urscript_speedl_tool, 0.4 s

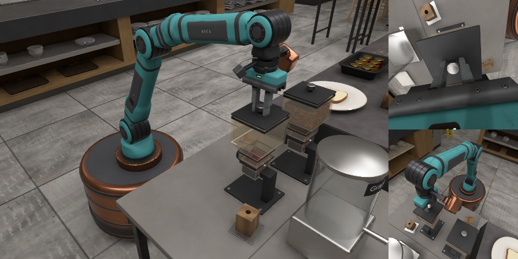R 176 428 758, 0 100 0, -68 0 73, 26. Camera 752, -2 54 84, 100 3 0

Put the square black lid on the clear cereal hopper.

speedl(in_tool([0.001, -0.002, 0.000, 0.00, 0.00, 0.00]), a=5)
rq_move(145)
